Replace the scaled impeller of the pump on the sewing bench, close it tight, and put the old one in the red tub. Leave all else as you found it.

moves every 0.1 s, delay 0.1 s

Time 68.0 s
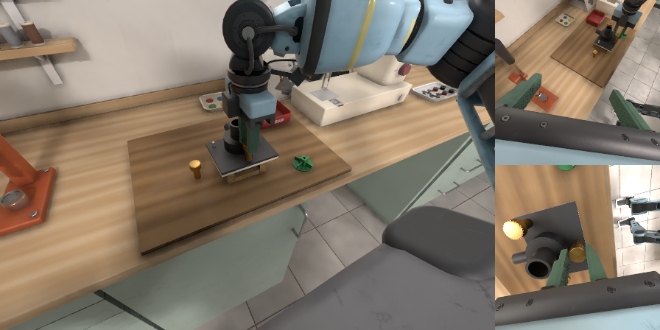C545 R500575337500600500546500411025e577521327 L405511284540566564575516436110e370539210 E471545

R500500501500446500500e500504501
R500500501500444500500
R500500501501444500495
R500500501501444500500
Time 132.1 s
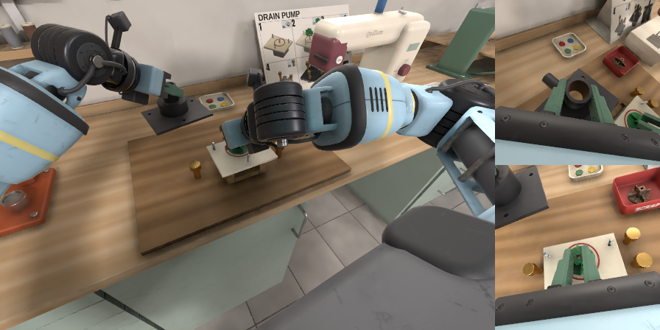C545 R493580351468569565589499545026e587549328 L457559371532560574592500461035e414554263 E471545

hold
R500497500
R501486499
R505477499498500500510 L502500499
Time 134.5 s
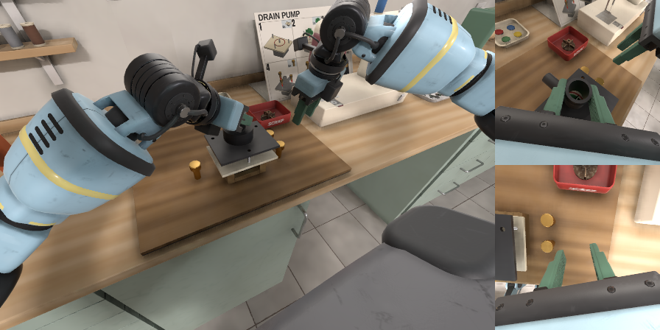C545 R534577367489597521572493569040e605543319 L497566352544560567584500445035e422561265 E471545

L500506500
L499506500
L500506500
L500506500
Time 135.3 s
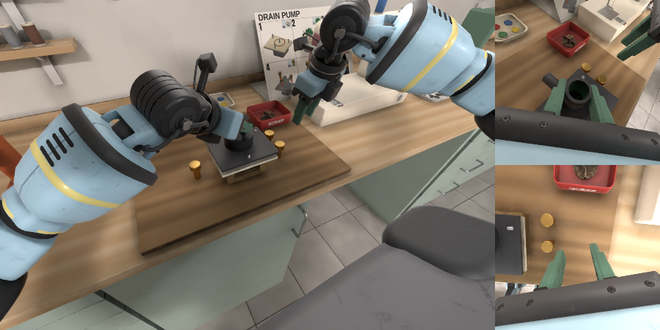C545 R534577367489597521572493569040e605543319 L498571353544559567584500445035e421565264 E471545

L500506500
L500506500
hold
L500502500
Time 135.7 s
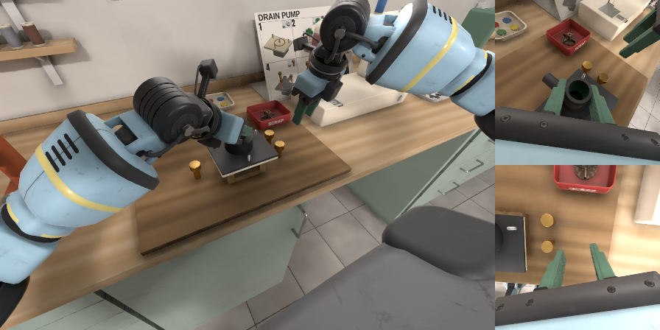C545 R534577367489597521572493569040e605543319 L498572353544559567584500445035e421566264 E471545

hold
L500502500
L500500500
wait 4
L500500500500500500521
hold
hold
hold
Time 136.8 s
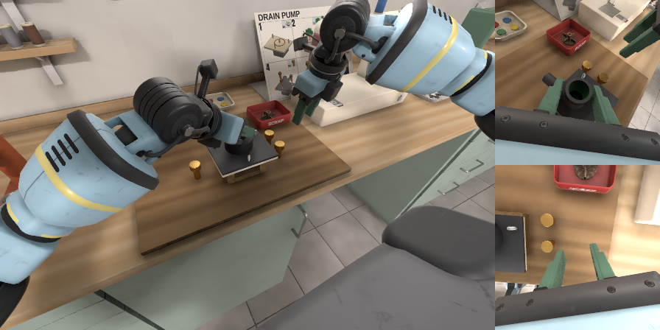C545 R534577367489597521572493569040e605543319 L498572352544559567584500445052e421566264 E471545

L498498497
L493493490
L488486479
L485480468
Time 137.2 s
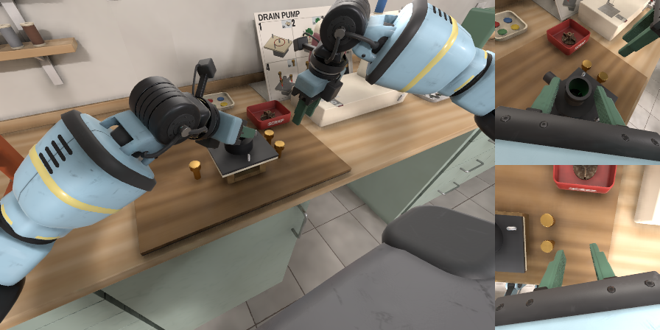C545 R534577367489597521572493569040e605543319 L496570349544559567584500445056e417565262 E471545

R500499500 L485482459499500501500
L490490452497500502500
R496501501499497499500 L494496448497500502500
R487503503497490496500 L496499447497500502500
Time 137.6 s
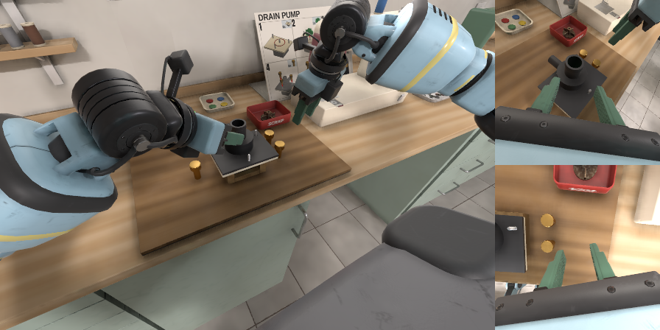C545 R534577367489597521572493569040e605543319 L490564334543560567584500445056e409565258 E471545

R474505505494486493500 L496500448496501502500
R462506507490487492500 L496501448496501501500
R461510507489487493500 L497501449496500502500
R469515506491485494500 L497501452497500502500
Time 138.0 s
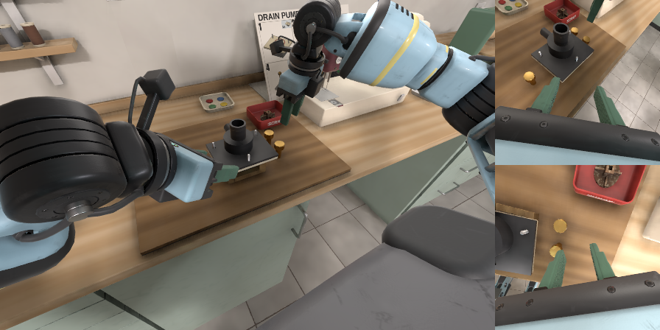C545 R521579370496600508557496582040e586542328 L488564308542565564584500445056e400566252 E471545

R482518503494483496500 L498500461497500502500
R492518501498481498500 L500500472
R498513501500484500500 L500500484
L500501493
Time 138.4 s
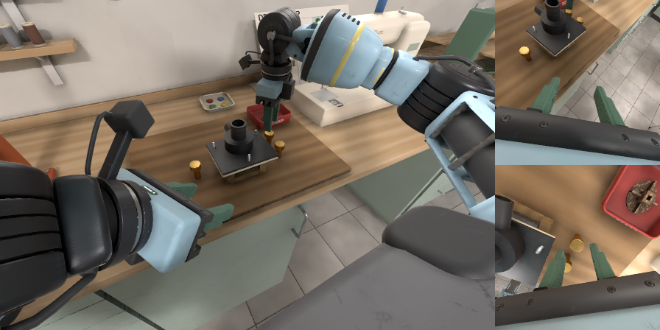C545 R515585371500600500537500593040e579544330 L487564295540567562584500445056e398565251 E471545

hold
R500500500 L500500500
hold
R500503500500496500496
R500509499500488500500
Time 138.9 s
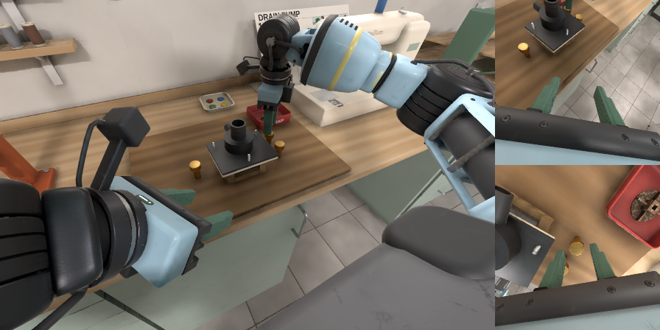C545 R515587371500600500531500595040e579545330 L487564293540568562584500445056e398565250 E471545

R500514499500486500500
R500514499
R500511500
hold
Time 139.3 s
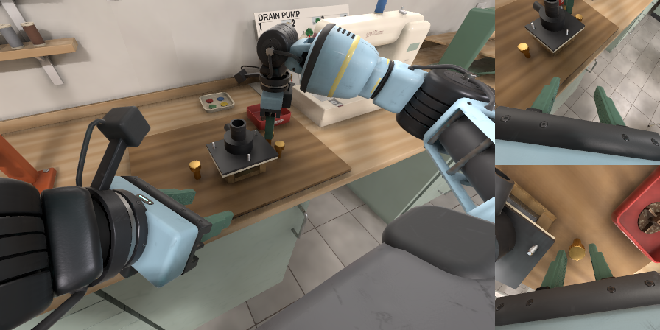C545 R515592370500600500517500599036e580547330 L487564293540568562584500445056e398565250 E471545

R500501500
R500500500500500500483
R500500500
hold
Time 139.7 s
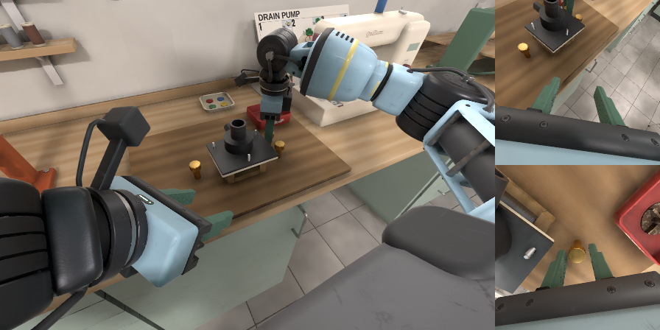C545 R515593370500600500517500599026e580547330 L487564293540568562584500445056e398565250 E471545

hold
hold
R500500500500500500492
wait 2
R500490500
R500478500500498500500
R500463499501492500500
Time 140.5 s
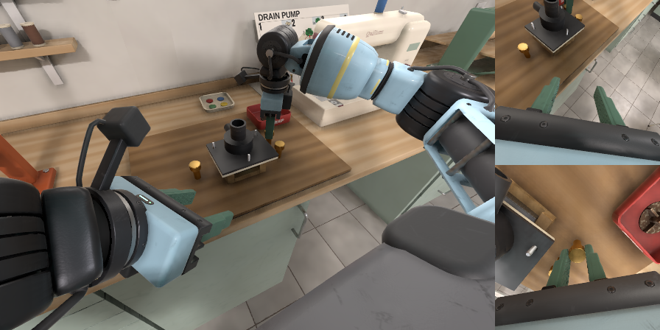C545 R515590370500600500516500599025e580547330 L487564293540568562584500445056e398565250 E471545

R499455498500485500500
R493454493500481500500e492475500
R487461486500480500500e492472499
R480476479500480500500e491476499
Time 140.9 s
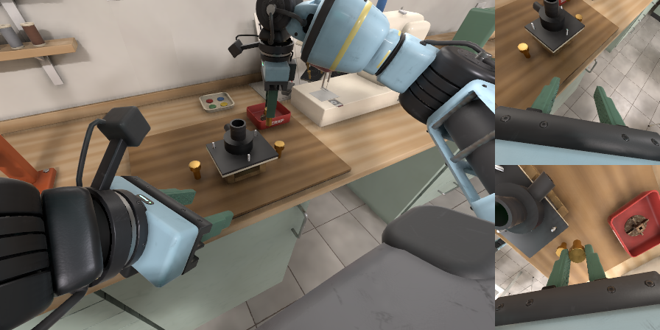C545 R513572368500600500494500600025e578539330 L487564293540568562584500445056e398565250 E471545

R477492476500481499500e491484500
R482504483500481499500e493494500
R492509492500482500500e497502501
R498506498500489501500e502503500
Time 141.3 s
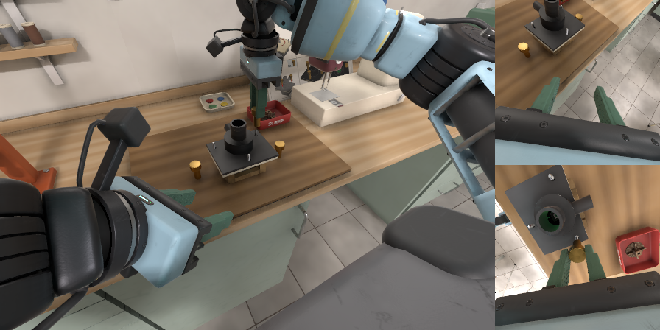C545 R505570361501600501465500594025e574531330 L487564293540568562584500445056e398565250 E471545

L501500500
R500500500
hold
hold
R500502501
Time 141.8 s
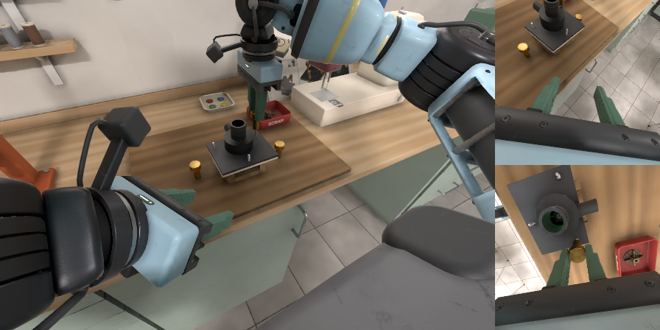C545 R505571360500600501460499591025e574532330 L487564293540568562584500445056e398565250 E471545

R500504501
R500505501
R500504500
R500504500
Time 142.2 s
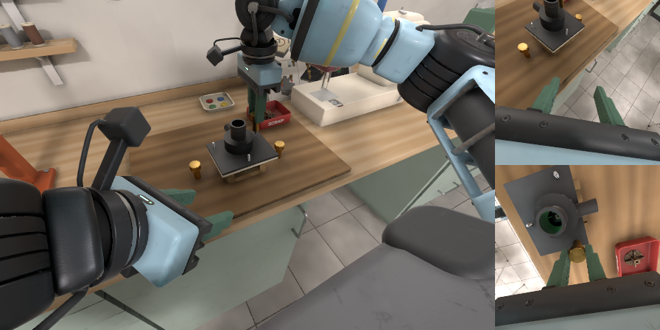C545 R504573361500600500460500591025e574533330 L487564293540568562584500445056e398565250 E471545

R500504500
R500505500
R500505500
R500505500
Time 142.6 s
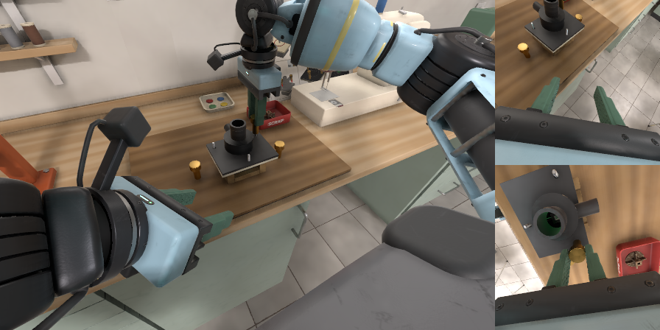C545 R504575360500600501460499591025e574534330 L487564293540568562584500445056e398565250 E471545

R500504500
hold
R500500500
hold
